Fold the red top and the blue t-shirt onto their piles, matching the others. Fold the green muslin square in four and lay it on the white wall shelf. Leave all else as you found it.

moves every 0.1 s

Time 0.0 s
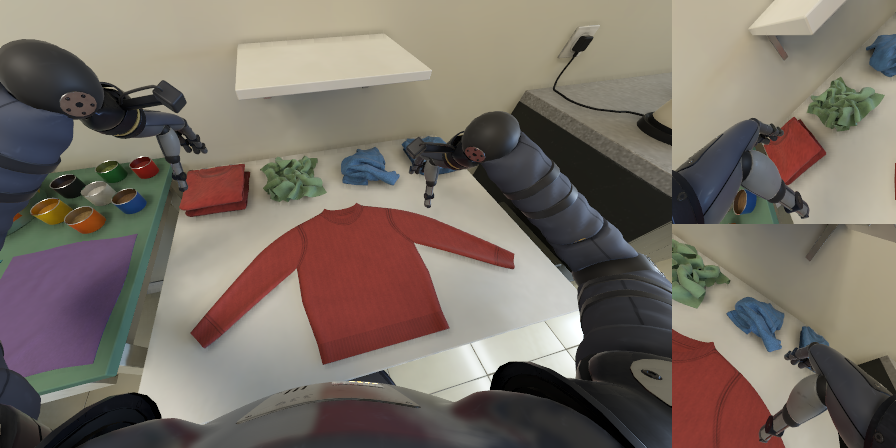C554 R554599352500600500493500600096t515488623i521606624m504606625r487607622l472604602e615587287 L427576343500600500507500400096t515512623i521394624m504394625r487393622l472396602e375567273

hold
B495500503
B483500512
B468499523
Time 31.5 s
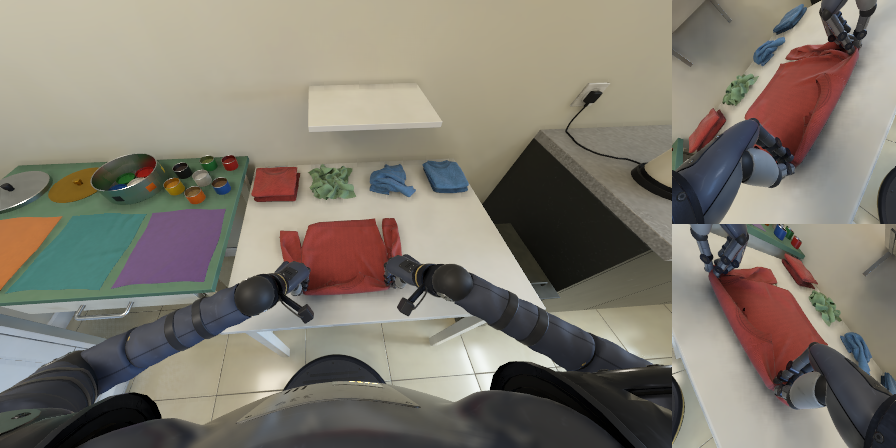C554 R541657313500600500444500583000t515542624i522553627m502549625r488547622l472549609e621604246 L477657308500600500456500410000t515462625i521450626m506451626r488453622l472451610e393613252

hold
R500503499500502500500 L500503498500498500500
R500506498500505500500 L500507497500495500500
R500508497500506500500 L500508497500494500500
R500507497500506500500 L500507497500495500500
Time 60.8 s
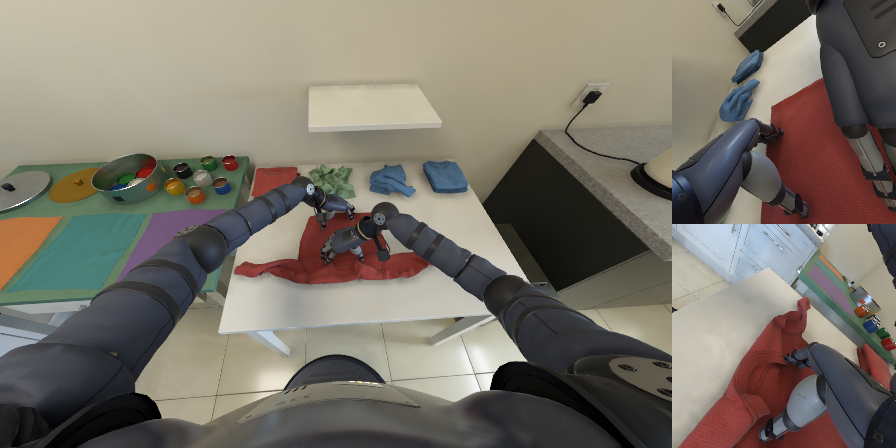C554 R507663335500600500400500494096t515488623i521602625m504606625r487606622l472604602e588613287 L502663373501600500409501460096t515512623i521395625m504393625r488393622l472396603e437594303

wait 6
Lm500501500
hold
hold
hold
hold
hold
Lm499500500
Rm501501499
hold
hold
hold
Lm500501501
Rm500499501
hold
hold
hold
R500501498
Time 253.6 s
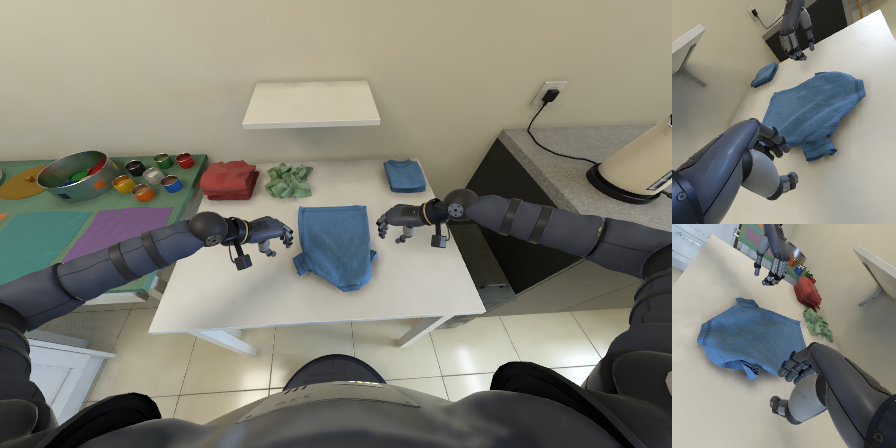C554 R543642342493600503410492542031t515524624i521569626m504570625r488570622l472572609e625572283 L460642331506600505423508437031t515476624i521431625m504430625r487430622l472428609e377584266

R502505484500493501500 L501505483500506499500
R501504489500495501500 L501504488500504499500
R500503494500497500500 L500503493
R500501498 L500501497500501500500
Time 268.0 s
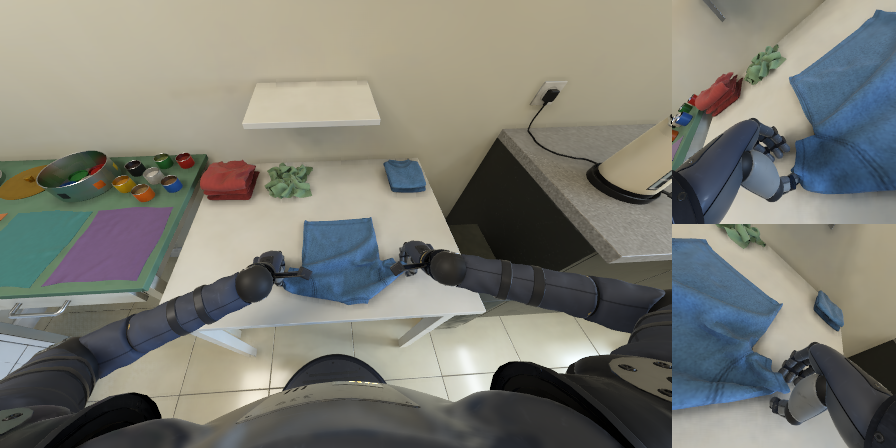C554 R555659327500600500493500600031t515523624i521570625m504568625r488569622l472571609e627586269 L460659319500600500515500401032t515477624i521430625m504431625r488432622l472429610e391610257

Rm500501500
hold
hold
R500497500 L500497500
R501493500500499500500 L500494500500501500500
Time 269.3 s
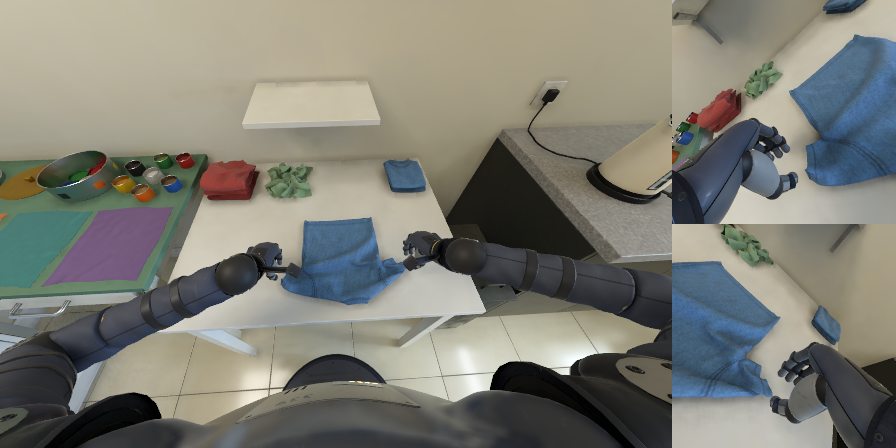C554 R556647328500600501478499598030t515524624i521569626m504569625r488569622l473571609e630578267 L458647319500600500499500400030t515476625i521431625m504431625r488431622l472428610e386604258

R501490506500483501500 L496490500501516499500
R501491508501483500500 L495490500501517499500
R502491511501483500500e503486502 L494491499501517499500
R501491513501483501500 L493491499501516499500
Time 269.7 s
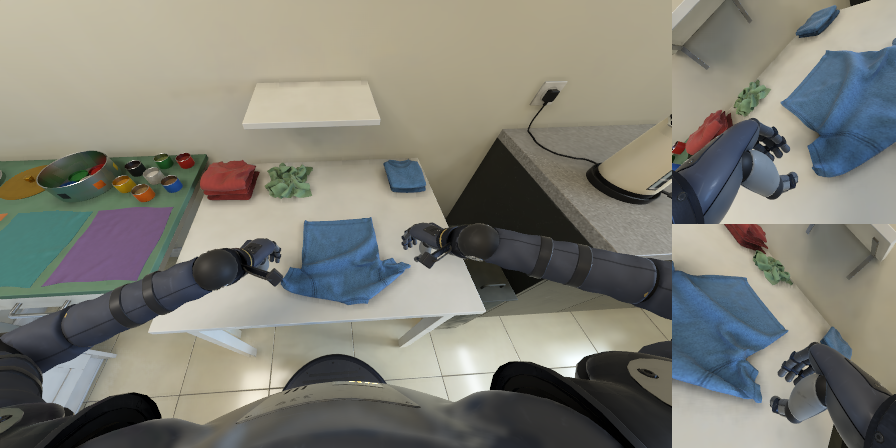C554 R557644331499600501457499590030t515524624i521569626m504569625r488569622l473571609e632572266 L457644319501600501477502403030t515476625i521430625m504431625r488431622l472428610e379596256

R501492516501483501500 L492492500501516500500
R501493517501483501500 L492493500501517500500
R501493519501483501500 L491494499501517499500
R501494521501484501500 L490494499501516499500
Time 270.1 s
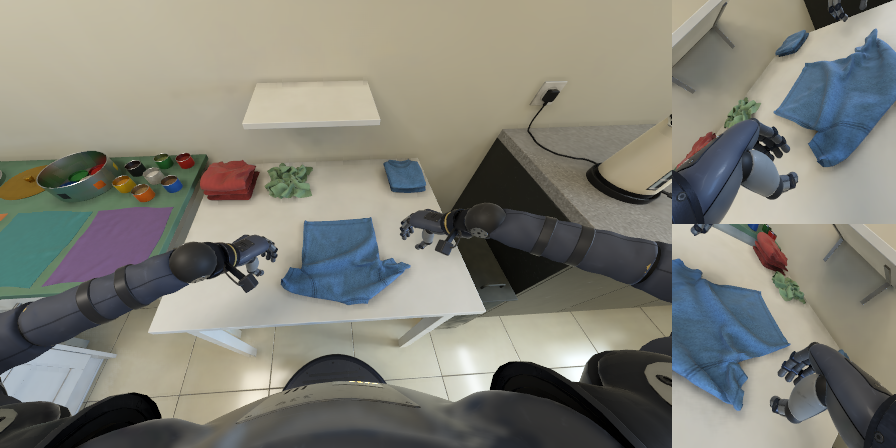C554 R557640340497600502433496575030t515524624i521569626m504569625r488569622l473571609e632569270 L453640319502600503451503413030t515476625i521431625m504431625r488431622l472428610e373587253

R500495521501484501500 L490495499501515499500
R500496520501485500500 L491496499501514499500
R500497516501489500500 L493498500500511500500
R501498511500492501500 L495499500500507500500
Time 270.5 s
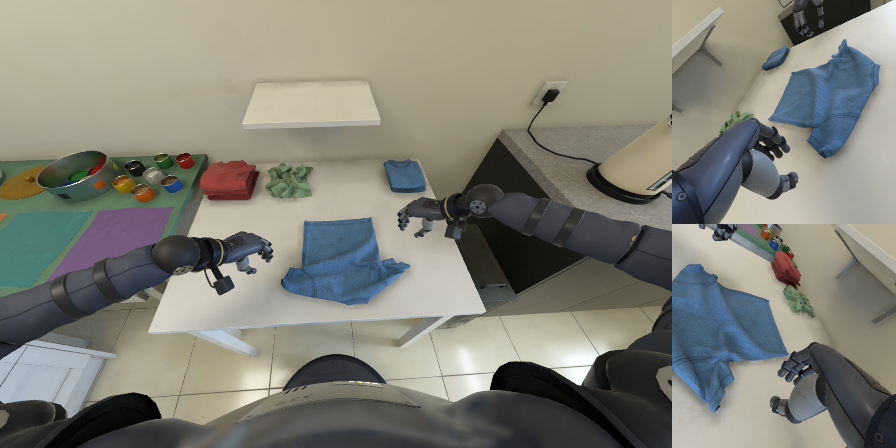C554 R557639347496600503421495561030t515524624i521569626m504569625r488569622l473571609e629570275 L449639319503600503436504423030t515476625i521431625m504431625r488431622l472428610e369580251

L497499500500504500500
R500500502501499500500
L500500499
R500500499
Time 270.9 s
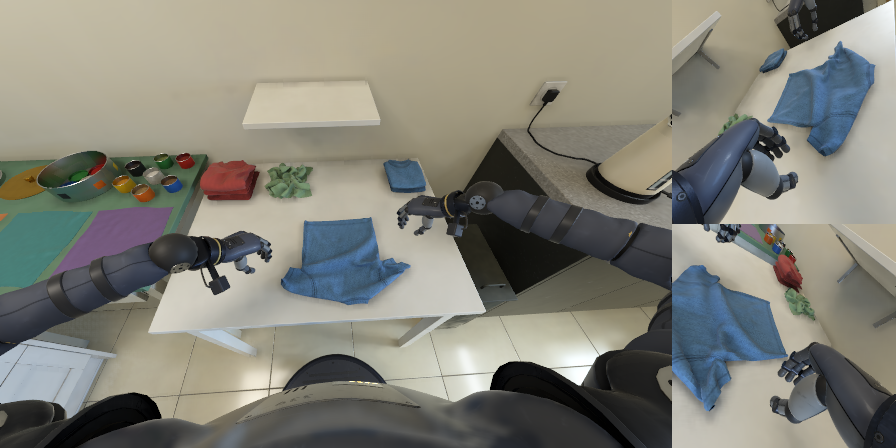C554 R557639349496600503419495559030t515524624i521569626m504569625r488569622l473571609e629570276 L449639319503600503434505425030t515476625i521431625m504431625r488431622l472428610e369579250

hold
hold
hold
R500500499
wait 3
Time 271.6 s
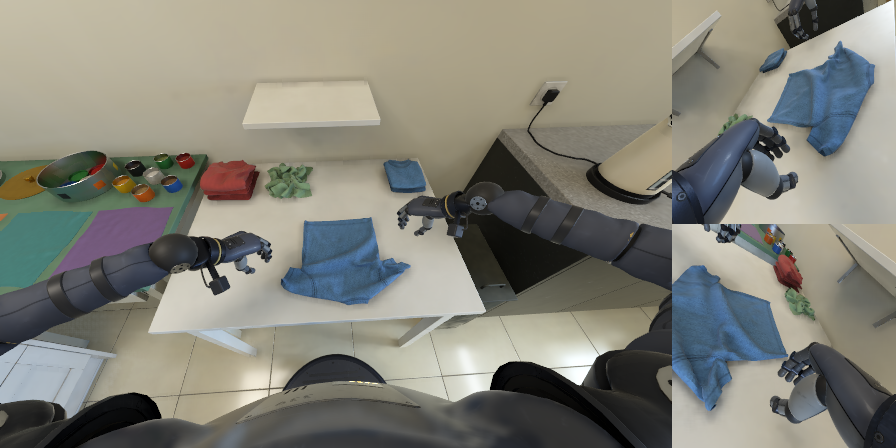C554 R557638348496600503419495559030t515524624i521569626m504569625r488569622l473571609e629570276 L449639319503600503434505425030t515476625i521431625m504431625r488431622l472428610e369579250

R500500502500499500500t500492500i500508500m500508500r500508500l500509500 L506500501500502500500t500508500i500492501m500491501r500491500l500491500
R499500504t500484500i500516500m500516500r500512500l500517500 L512500502500504500500t500517500i500484501m500483501r500487500l500483500e504504511
R496500508499498500500t500476500i500523500m500521501r500521500l500519499 L520500503500506500500t500524500i500477500m500478500r500479500l500480498
R494500511499497500500t500473500i500526500m500522501r500522501l500519495 L527500504500509501500t500523500i500474499m500475499r500478501l501481495
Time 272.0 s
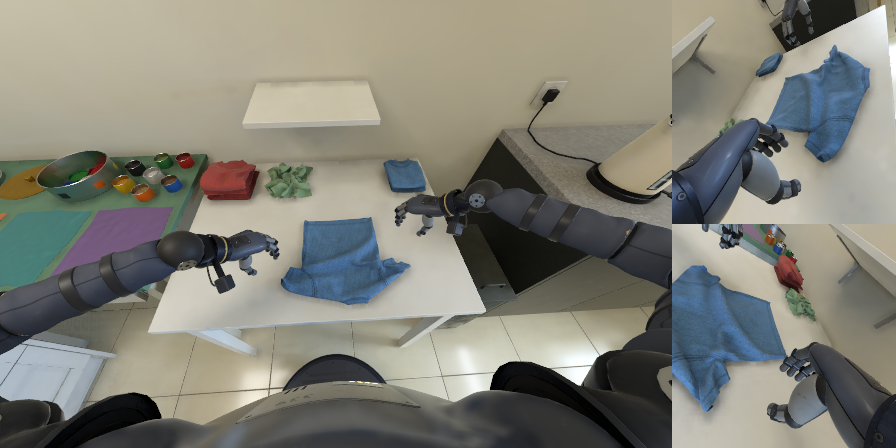C554 R557638350496600503418495557059t515510625i521584626m504583626r488582622l472587610e628571278 L454639319503600503430504428060t515490625i521416626m504416626r488418622l472412610e370580255

R492500512500497499500t500477498i500522498m500523500r500524500l500515494 L531501505499510501500t500521498i500481499m500478499r500476500l501486494
R491500512500497499500r500516499l500512494e491501514 L532501505499511501500t500514498r500484499
R489500512500497500500r500509498 L532501504499511501500i500495499l499493496
R488499512500496500500 L532502505500511501500r500497499
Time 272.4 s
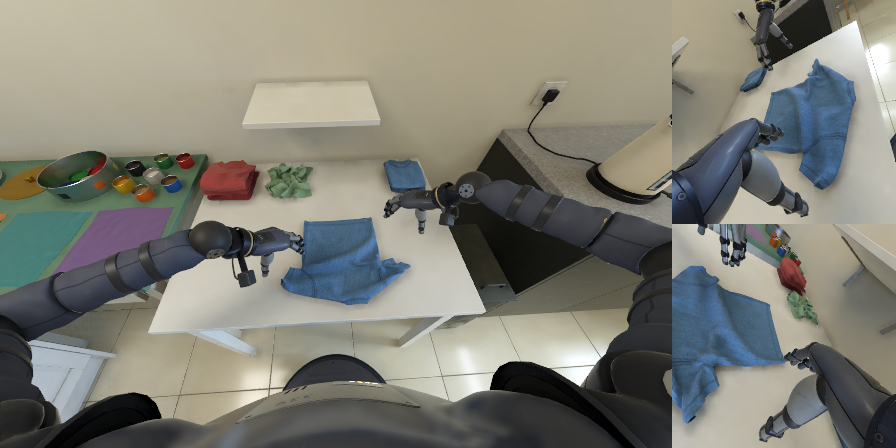C554 R553639355496600502416496553096t515488623i521604625m504606626r488605622l473602603e624572283 L467639321502600501420502440096t515512623i521396625m504394625r487394622l473398604e378587266

R488500511500496499500 L531503504500512501500
R487500511500497499500r500501500 L530502504499512501500
R486500511500497500500 L529502504499511501500
R485499511500497500500 L529503503499511501500
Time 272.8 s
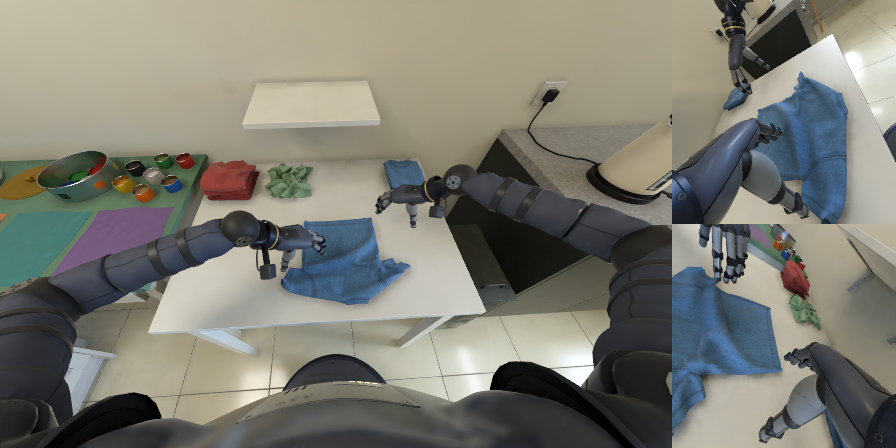C554 R547639360497600501413496549096t515488623i521604625m504606626r488607621l473603603e619574289 L480641323500600500411500455096t515512623i521395624m504394625r487393621l473399604e387591276

R484500512500496499500 L529504503500511500500
R482501512500496499500 L529505503500510500500
R479502512500496499500 L530507503500509500500
R476503513500496499500 L530509503500509500500
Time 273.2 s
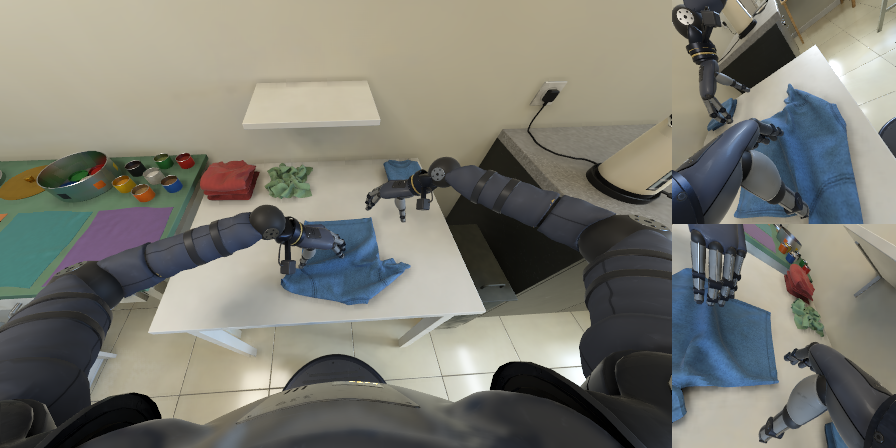C554 R539639365498600501410498544096t515488623i521604625m504606626r488607621l473603603e612577296 L493643324499600499405499469096t515512623i521395624m504394625r487393621l473399604e398595285

R474504513500495499500 L529511503500509499500
R473505512499495499500 L527512503500509499500
R474505509500495499500e477502517 L523513502501509500500
R476505506500496499500 L518514501501509500500e518503509
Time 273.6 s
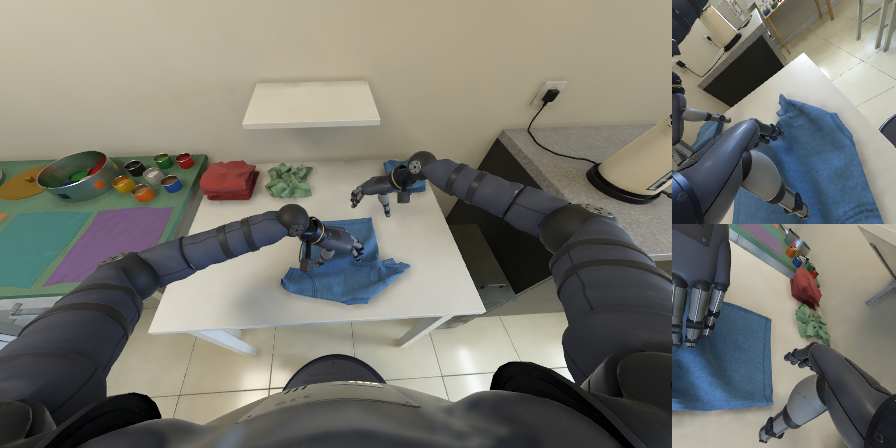C554 R529641370499600499407499538096t515488623i521604625m504606626r488607621l473603603e601579304 L503647326500600499402500481096t515512623i521395624m504394625r487393621l473399604e409598291

R479504503500496499500 L512514500500507500500
R480505500500496500500 L507513501500504500500
R482506499500497500500 L504514500500503500500
R484506498500497500500 L503515500
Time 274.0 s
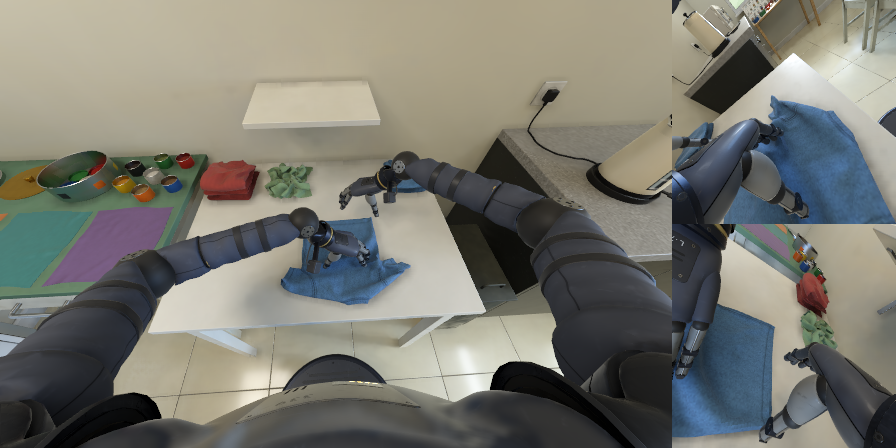C554 R519643371500600499405500532096t515488623i521604625m504606626r488607621l473603603e594580308 L508654326499600500400499491096t515512623i521395624m504394625r487393621l473399604e413599292

R485505498500497500500 L502515500500501499500
R487505499501498500500 L501514500500501499500
R490504500501498500500 L500511500500501500500
R495503500 L500508499
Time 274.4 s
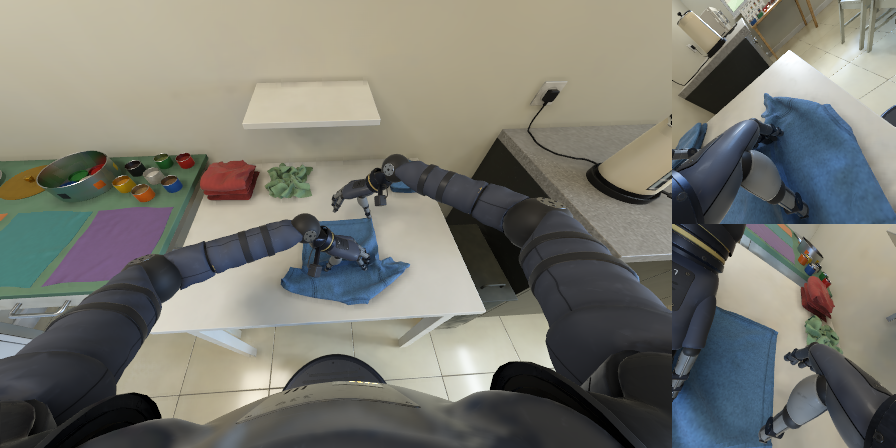C554 R514646370500600500404500528096t515488623i521604625m504606626r488607621l473603603e590582309 L509660326500600499400500493096t515512623i521395624m504394625r487393621l473399604e415601291

R497501500500499500500
hold
R500500500 Lm500499501
hold
hold
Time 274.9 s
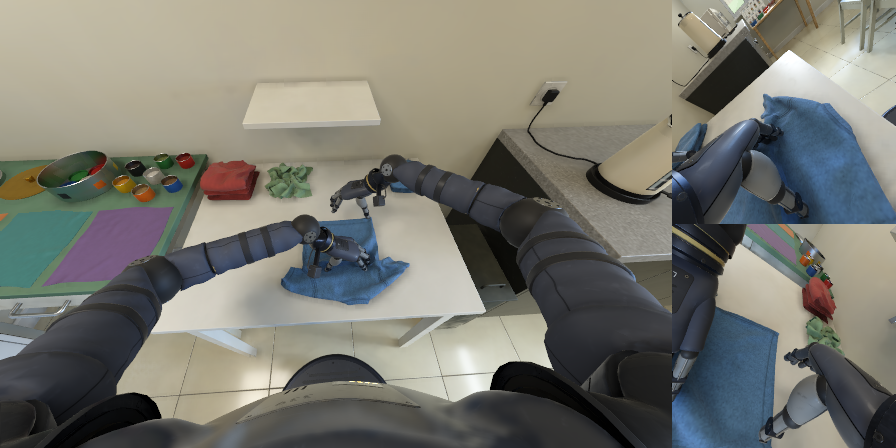C554 R513646370500600500404500527096t515488623i521604625m504606626r488607621l473603603e589582310 L509660326501600500400501493096t515512623i521395624m504394625r487393621l473399604e415602291

R500500498 L500503497m500498501
R499501495 L500503493
R498502491 L501503488
R497502488 L501503485m501500500
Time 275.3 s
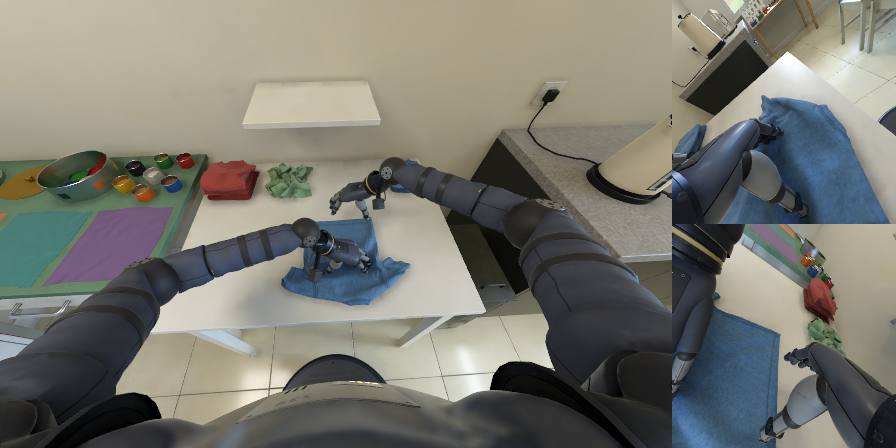C554 R513646368500600500404500527096t515488623i521604625m504606626r488607621l473603603e590582309 L509660324501600500400501492096t515512623i521395624m503391625r487393621l473399604e414602290

R497502486 L501503482
R497503485 L500503481m502503500
R496503484 L500503480
R496503484e506498498 L500503480m502504501
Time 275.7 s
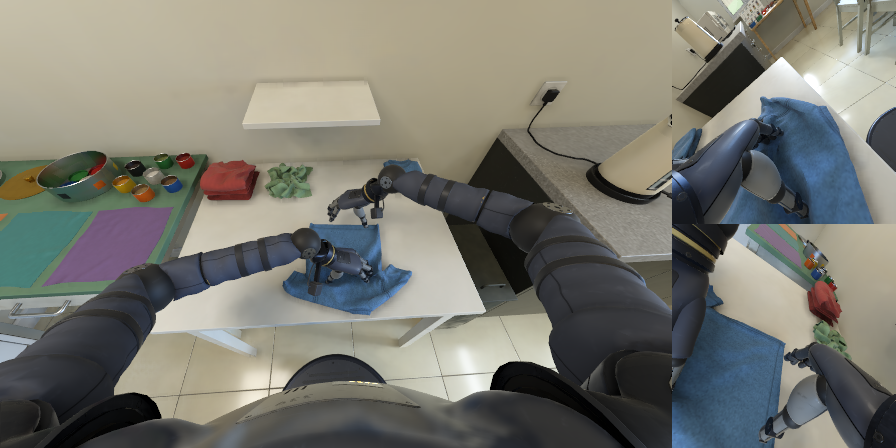C554 R511647362500600500404500527096t515488623i521604625m504606626r488607621l473603603e593583307 L510661317501600500400501492096t515512623i521395624m503391625r487393621l473399604e412604288

R497503485 L500502480
R497502485 L500502480m502504501
R496503484 L500503480
R496503485 L500503481
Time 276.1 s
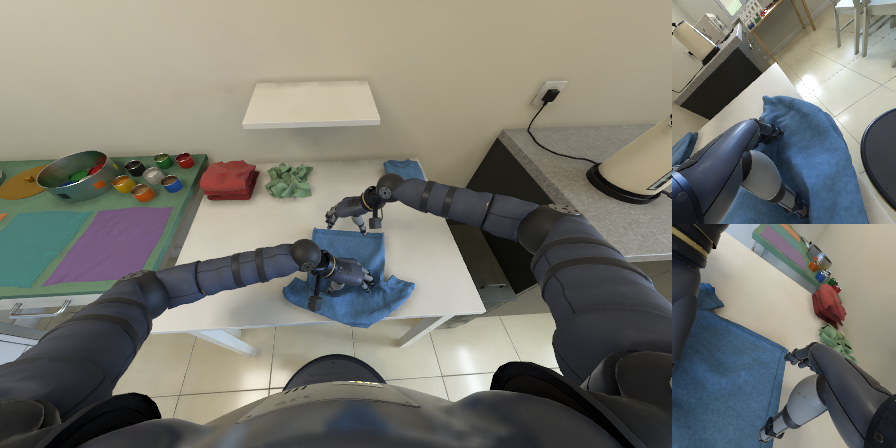C554 R509649354500600500404500527096t515488623i521604625m504606626r488607621l473603603e596582306 L511660308501600500400501492096t515512623i521395624m504393625r487393621l473399604e411605285

R496502485 L500503481m501503501
R496502485 L500503480
R496503485 L500503480
R497503485 L500503480
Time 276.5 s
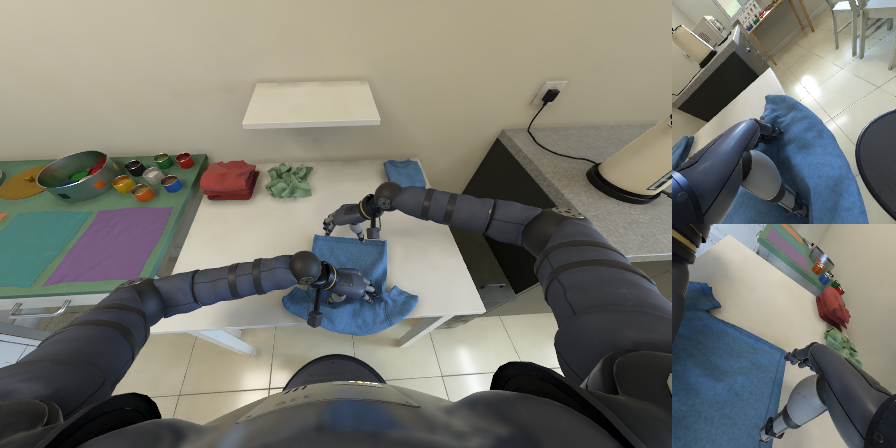C554 R508650348500600500404500527096t515488623i521604625m504606626r488607621l473603603e598583305 L511660300501600500400501492096t515512623i521395624m504394625r487393621l473399604e409607282

R497503485 L500503481
R497502486 L500503483
R497501490 L500503487
R498501494 L499503490
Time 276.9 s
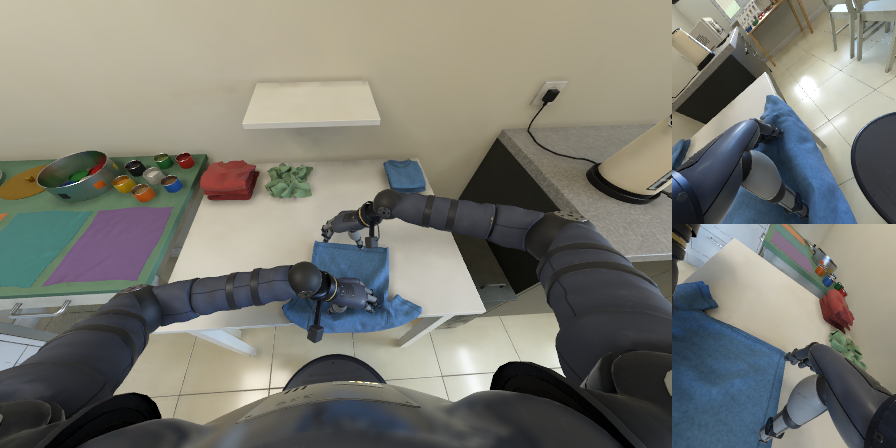C554 R506651343500600500404500527096t515488623i521604625m504606626r488607621l473603603e599584303 L512660294501600500400501492096t515512623i521395624m504394625r487393621l473399604e409609280

R499501497 Lm500503501
L499503497
hold
hold
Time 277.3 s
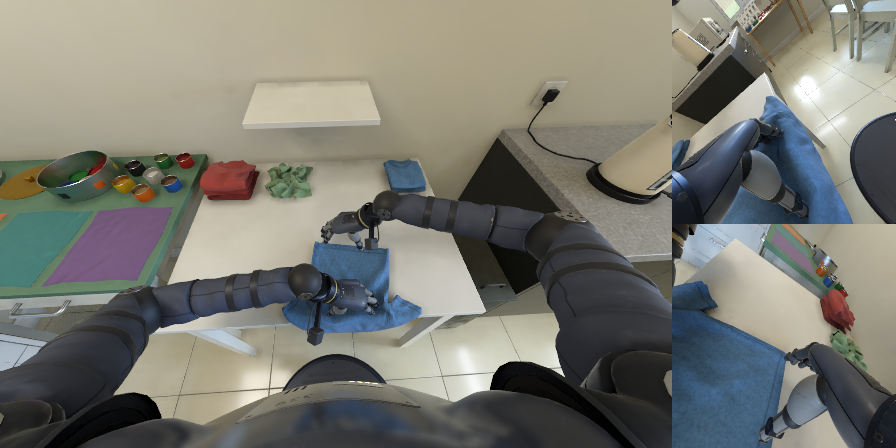C554 R506651342500600500404500527096t515488623i521604625m504606626r488607621l473603603e599584303 L512660293501600500400501492096t515512623i521395624m504394625r487393621l473399604e409610279

Lm501502502
hold
hold
R500500501
L499503499500501502500
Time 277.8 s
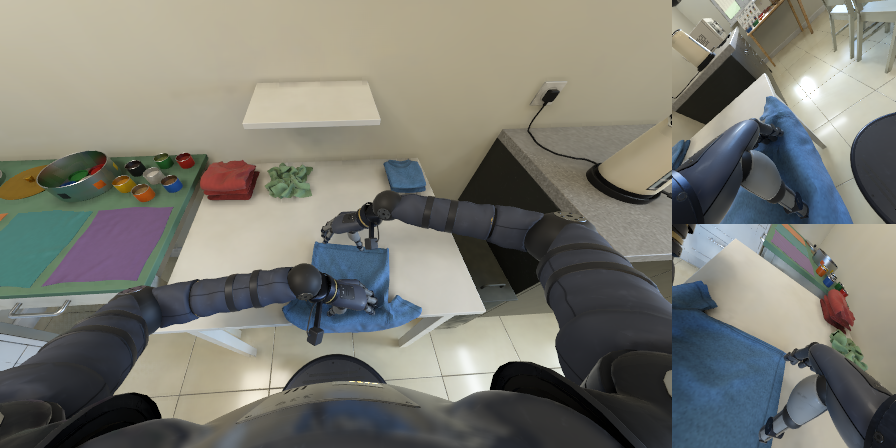C554 R506651342500600500404500527096t515488623i521604625m504606626r488607621l473603603e599584303 L512660293501600500400501492096t515512623i521395624m503394626r487393621l473399604e409610279

Lm502502500
hold
L499503499499500502500
hold
R502500499500499500500 Lm501501500
R507501496500496500500
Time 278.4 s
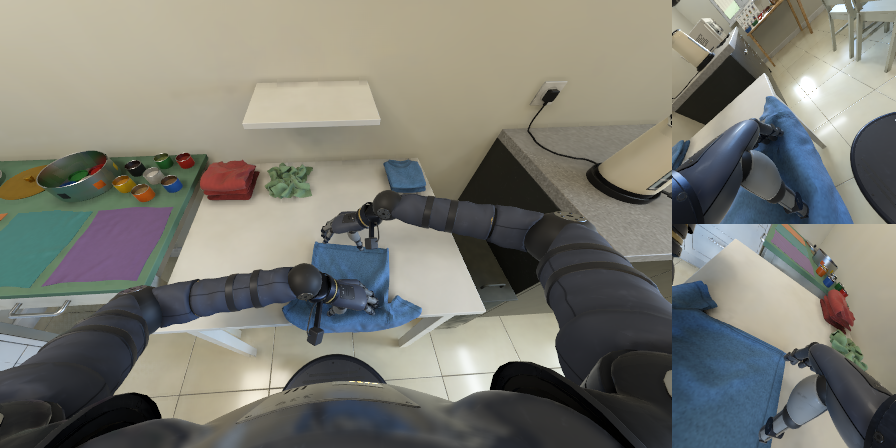C554 R507651342500600500404500527096t515488623i521604625m504606626r488607621l473603603e599584303 L512660293501600500400501493096t515512623i521395624m504394625r487393621l473399604e409610279

R512504494500492500500
R513507493500490500500 L499503499
R512509494500490500500
R509512495499492500500
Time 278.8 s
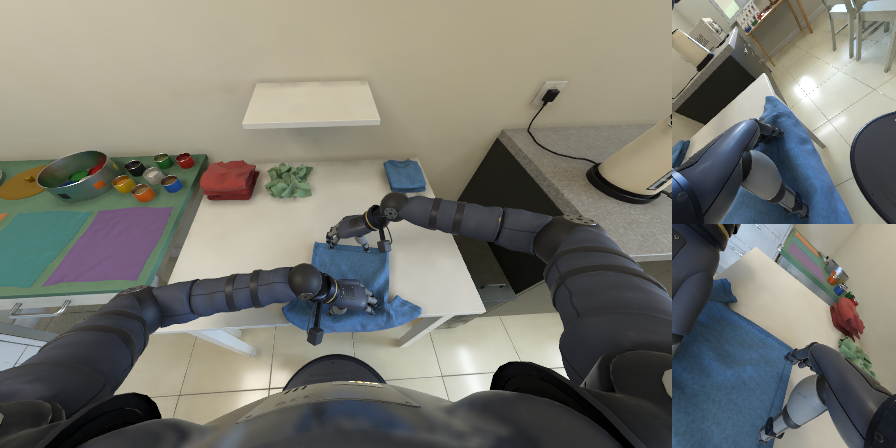C554 R511653340500600500401500514096t515488623i521604625m504606626r488607621l473603603e602584301 L512660294501600500400501493096t515512623i521395624m504394625r487393621l473399604e409610279

R505515497499494500500e499503499
R503519498
R501516499
R501509499
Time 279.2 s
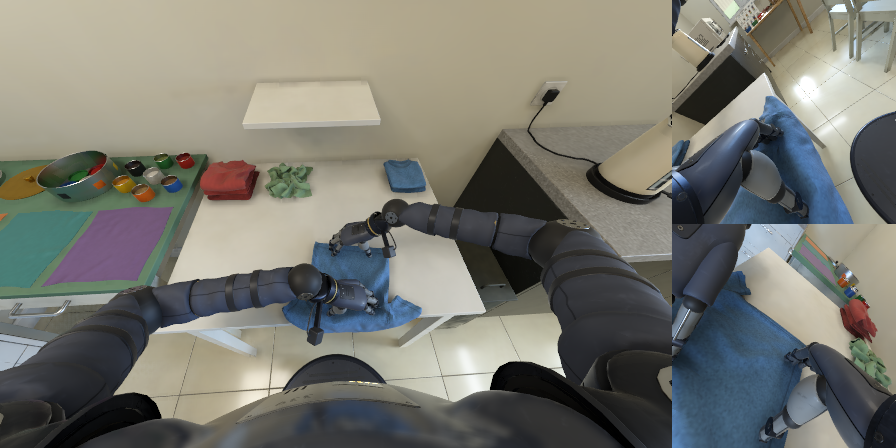C554 R513660339500600499400500509096t515488623i521604625m504606625r488607621l473603603e601587300 L512661293501600500400501493096t515512623i521395624m504394625r487393621l473399604e409610279

Lm500502501
hold
hold
L499497499t500493501i500507501m500509500r500508500l500507504
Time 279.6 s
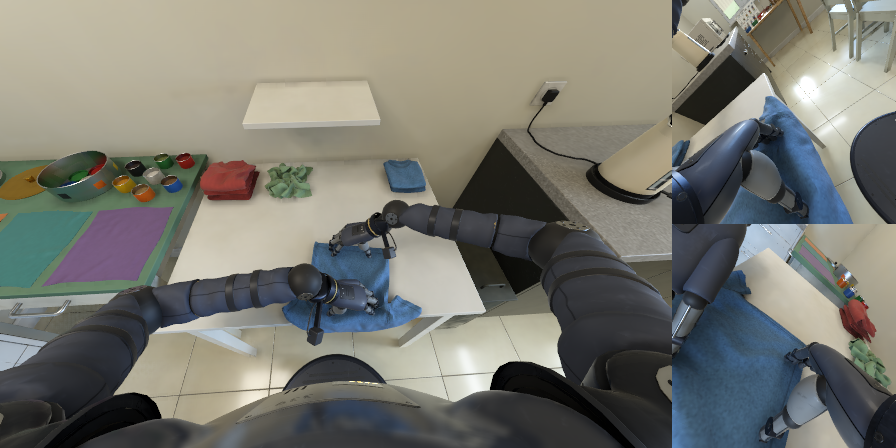C554 R513661339499600500400499509096t515488623i521604625m504607625r488607621l473603603e601587300 L512661294501600500400501493096t515512623i521395624m504394625r487393621l473399604e409610279

L499491499t500489501i500512501m500513500r500512500l500511505e500494506
R500502500 L499483500t500487501i500512501m500512500r500512500l500512504e499492509
R500502501m500499500 L499476500t500487500i500507499m500512500r500512500l500512502
R500502502 L500475500t500488500i500508499m500512500r500512500l500512500
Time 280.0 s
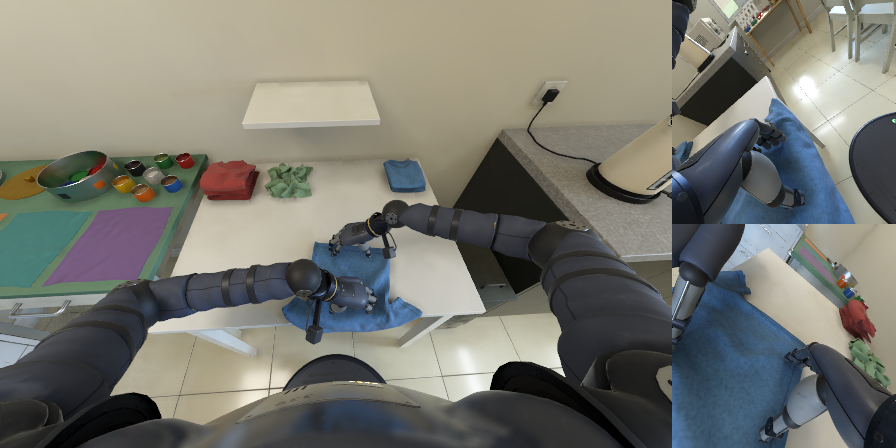C554 R513660339499600500400499509096t515488623i521604625m504607625r488607621l473603603e601587300 L511654293500600500400500493076t515498624i521408626m504408625r487407622l473413609e408607282

R500502503 L499478501t500487500i500510499m500512500r500512500l500505500
R499502505500499499500 L496483501500499500500t500488500i500511500m500512500r500512500l500504500
R499502509500498499500 L492486502500498500500t500491500i500511500m500505500r500505500l500502500
R498502513500498499500 L486488502500498500500t500497500i500505500m500505500r500505500
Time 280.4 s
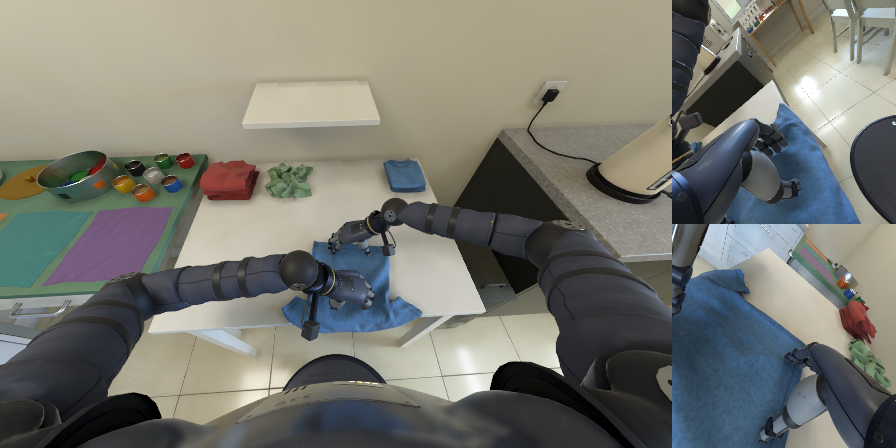C554 R512661341499600500400499507096t515487623i521604625m505607625r488607621l473603603e599587301 L509646293500600500400500492048t515484624i521420625m504422625r487421622l473421609e406604284

R497502516500498499500i500503499m499499501 L481489502500498500500t500498500i500505500m500503500r500503500
R496502518500498499500 L477490503499498500500t501489498i500506499m500504499
R496501520500498499500 L474491504499497500500t500498500i500502500m500501500
R496502521499498499500m498499501 L473492504t501492499i500505500m500503500
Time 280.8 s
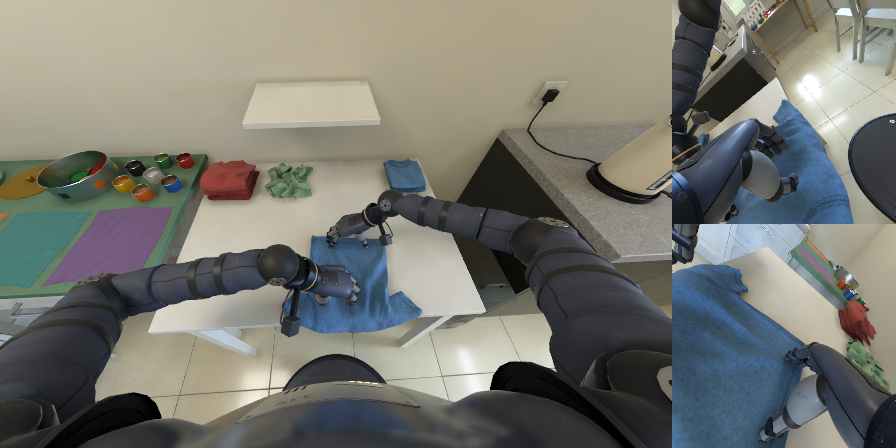C554 R511661348499600500400499503096t515487623i521607624m505607625r488607621l473603603e594588304 L500641294500600500401500488036t515477623i521427625m504425625r488424622l473422609e398600281

R495502521500498499500i500499500 L474494504500498500500t500505501i500498501m500500501
R496502520500498498500 L475495504500498500500i500498500
R497502519500498498500 L476495505500498500500
R497502518 L478496506500498501500m500499500
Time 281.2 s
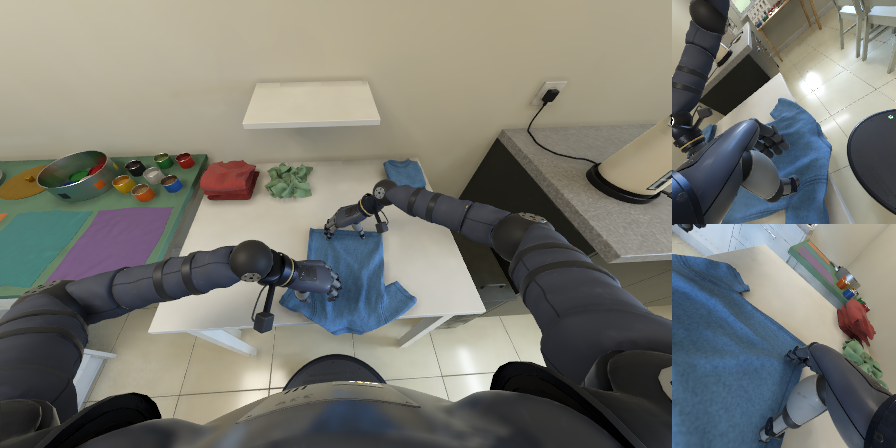C554 R509660357499600500400499500096t515487623i521605624m504607626r488607621l473603603e587589307 L489639296500600500401500485041t515481624i521425625m504426626r488424622l473422609e388594275

R497502517500499499500m499498500e483498508 L480497506500498501500
R497502516500499499500e483497508 L481497507500497500500
R497502516500499499500 L481497509
R497502515500499499500 L481498509499498500500
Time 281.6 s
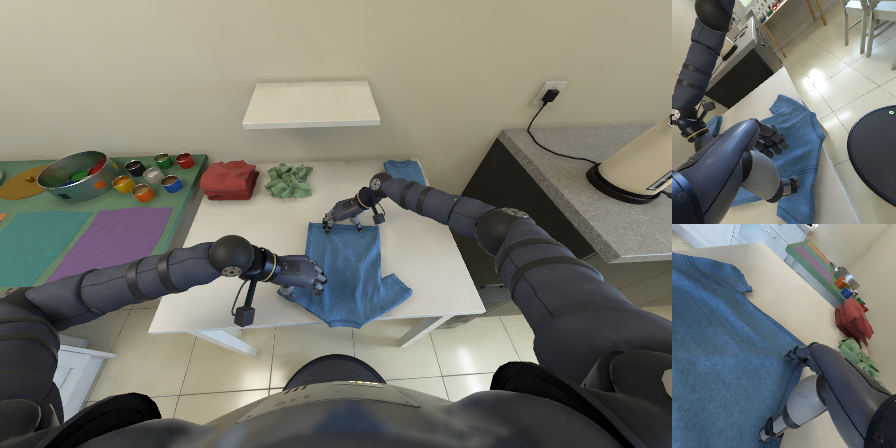C554 R507661363499600500400499498096t515487623i521606624m504606625r488607621l473603603e580589310 L481637299500600500402500482042t515482624i521425625m504425625r488424622l473422609e382589270

R498502516500499499500 L481498511500498500500
R498502516 L482498511500498500500
R497502515500499499500 L482498512500497500500
R497502514 L483499512
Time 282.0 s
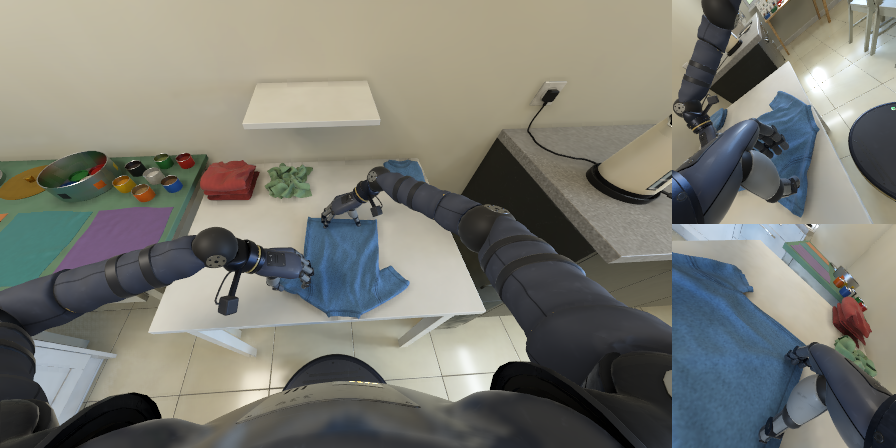C554 R506661370499600500400499496096t515487623i521606624m504606625r488607621l473603603e572589312 L473636304500600500402500478042t515482624i521425625m504425625r488424622l473422609e377585267

R498502513500499498500t500501500 L484500511500498500500
R499501510 L488500509
R500502507m500499500 L492500507
R500502504500500499500m500499501
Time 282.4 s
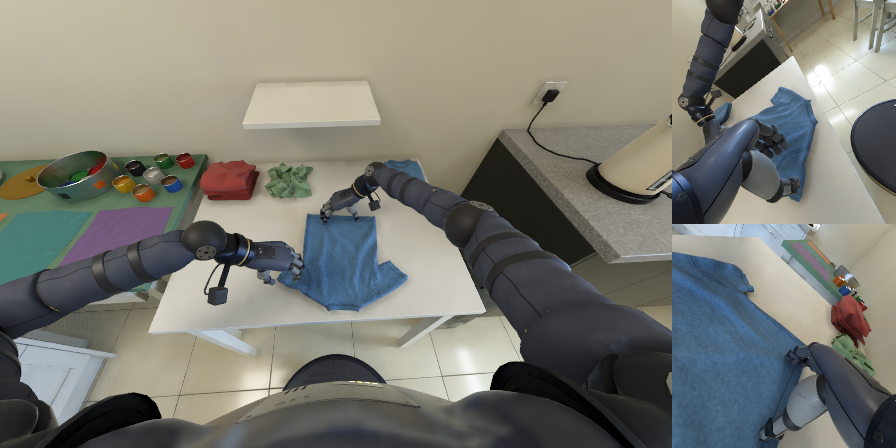C554 R505661374499600500400499495096t515488623i521606624m504606625r488607621l473603603e566588314 L467636307500600500403500476042t515482624i521425625m504425625r488424622l473422609e375582264

hold
L500500500
hold
Rm499500500
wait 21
Rm499500501
Rt500510502i500492502m500495501r500495500l500496502 L501500501t500496500i500504500m500504500r500504500l500504500
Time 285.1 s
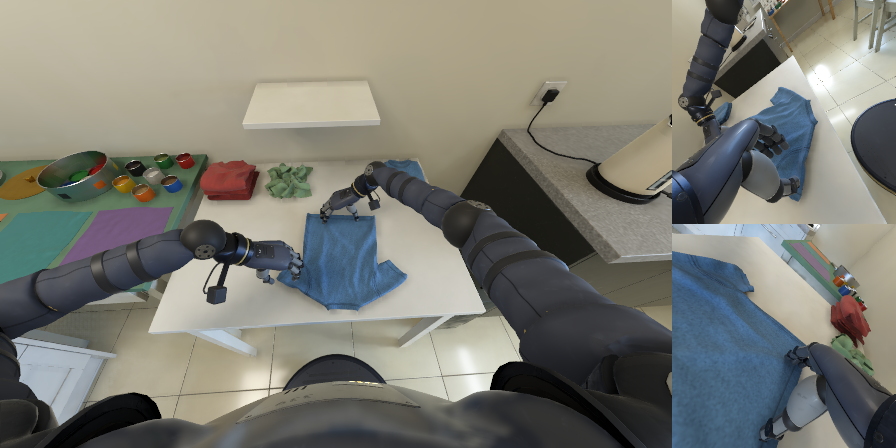C554 R505661374499600500400499494096t515488623i521606624m504606625r488607621l472603603e565588314 L467636307500600500403500476042t515482624i521425625m504425625r488424622l473422609e375582264

R500499500t500518501i500483501m500488500r500487500l500490505 L506500502t500495500i500502500m500502500
R501496500l500490505 L512500503t501484497i500507499m500504499r500504500
R501491501t500512500i500489500m500489500r500488500l500489503 L521500505500501500500t500497500i500501500m500501500
R501486500t500513500i500488500m500488500r500487500l500489502 L529500507500502501500t500489498i500506499m500505499
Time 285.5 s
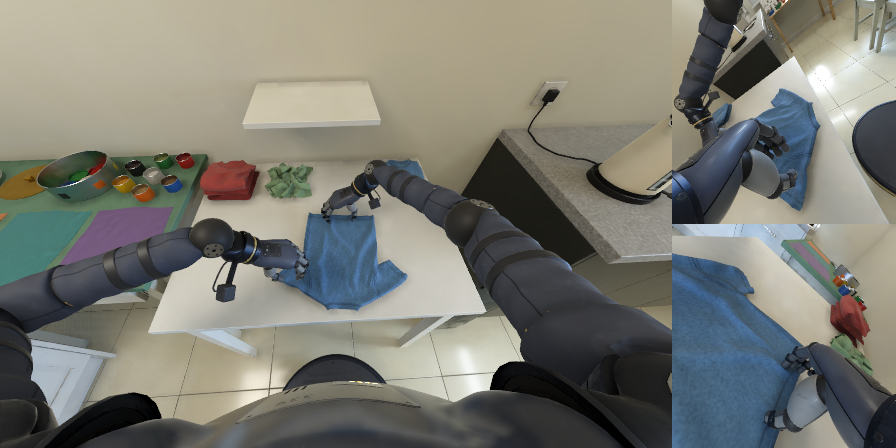C554 R505659374500600500400500495073t515505624i521589625m504596625r488595621l473593608e566587314 L471636308500600500403500477029t516472623i521430625m504428625r488428622l473426609e378585268

R501484500t500516500i500487500m500488500r500487500l500488501 L533500508500502501500t499507501i500499500m500501500
R501485500t500515500i500488500m500488500r500488500l500488500 L535500508500503500500i500499501e526510528
R500486500i500490500m500488500r500488500l500489500 L535500508
R501487500t500501500i500495500m500488500r500489500l500496500 L534500508500502500500
